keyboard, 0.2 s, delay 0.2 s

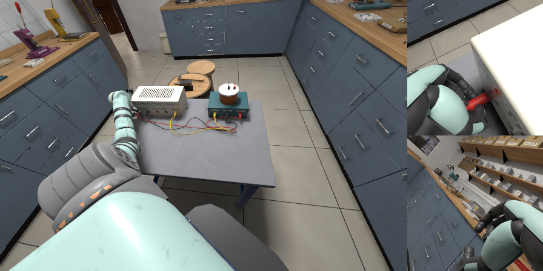R 550 396 17, 33 79 52, 56 -61 56, 14, tips 14 21 91, 14 58 92, 6 36 62. L -448 556 610, 41 83 37, 91 -39 -12, 2, tips 14 -29 91, 15 -51 92, 5 -36 63. Base. Head 40 47. Camera 589, -7 80 60, 100 9 0

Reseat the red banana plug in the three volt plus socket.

L> x2 thumb 1 -2 -2 index 1 2 -2 middle 0 0 -2
